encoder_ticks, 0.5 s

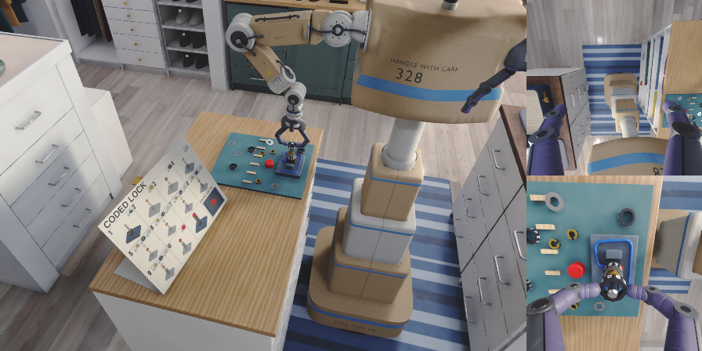R joints 18 88 -112 134 5 -46 0, 12 -398 117, -1 0 -100, 4 100 0, 30, tips 0 -25 130, 0 22 130. L joints 155 -14 -146 65 -43 85 -97, 396 82 616, 1 0 -100, 0 -100 0, 126, tips 0 75 146, 0 -74 147. Torso joints 737. Base. Camera 1119 -258 1062, -69 -16 -70, -22 98 -1
2251,3049,778,3578,2104,1520,2045,30,0,-25,130,0,22,130,3813,1890,387,2787,1559,3013,947,126,0,75,146,0,-74,147,737,0,0,2048

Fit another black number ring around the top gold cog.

2240,2989,780,3509,2115,1531,2060,15,0,-24,129,0,19,129,3813,1890,387,2787,1559,3012,947,126,0,75,146,0,-74,147,737,0,0,2048
